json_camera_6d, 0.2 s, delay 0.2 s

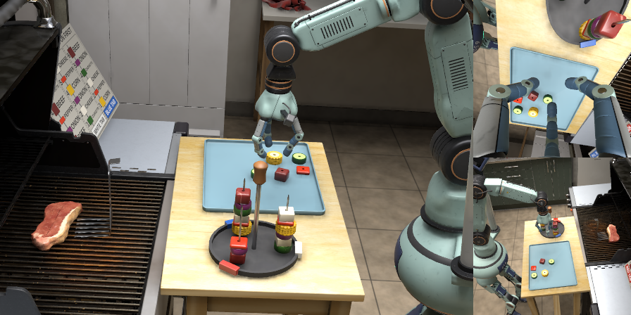R 85 -22 1576, -5 88 48, -96 -17 21, 49, tips 0 -32 147, 28 16 146, -28 16 146. Base. Camera 1832, 6 -88 -47
{"arm": {"position": [0.085, -0.022, 1.576], "rotation": [-0.259, 0.453, -0.853, -0.965, -0.165, 0.205], "gripper": 0.049, "thumb": [0.000, -0.032, 0.147], "index": [0.028, 0.016, 0.146], "middle": [-0.028, 0.016, 0.146]}, "base": [0.000, 0.000, 0.000]}

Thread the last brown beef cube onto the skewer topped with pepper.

{"arm": {"position": [0.106, -0.012, 1.675], "rotation": [-0.322, 0.438, -0.839, -0.945, -0.200, 0.258], "gripper": 0.049, "thumb": [0.000, -0.032, 0.147], "index": [0.028, 0.017, 0.146], "middle": [-0.028, 0.016, 0.146]}, "base": [0.000, 0.000, 0.000]}
